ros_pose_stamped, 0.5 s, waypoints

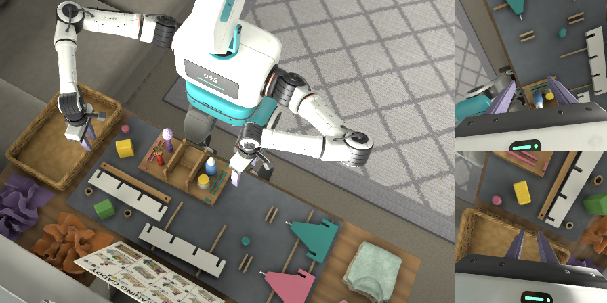R 460 -319 128, 0 0 -100, 96 29 0, 34. L 312 224 184, 1 -2 -100, 99 -16 1, 86. Base. Camera 904 443 1583, -40 -20 -89, -49 87 3
right_pose: {position: {x: 0.4600, y: -0.3192, z: 0.1276}, orientation: {x: 0.595, y: 0.804, z: -0.001, w: 0.001}}
right_gripper: {position: 0.0344}
left_pose: {position: {x: 0.3117, y: 0.2239, z: 0.1840}, orientation: {x: 0.763, y: 0.646, z: -0.003, w: 0.008}}
left_gripper: {position: 0.0864}
base: {forward: 0.0000, left: 0.0000, turn_left: 0.000}

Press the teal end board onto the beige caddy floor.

right_pose: {position: {x: 0.4601, y: -0.3190, z: 0.1278}, orientation: {x: 0.595, y: 0.804, z: -0.001, w: 0.001}}
left_pose: {position: {x: 0.2966, y: 0.3676, z: 0.1611}, orientation: {x: 0.477, y: 0.879, z: -0.002, w: 0.002}}
base: {forward: -0.0001, left: 0.0000, turn_left: 0.000}
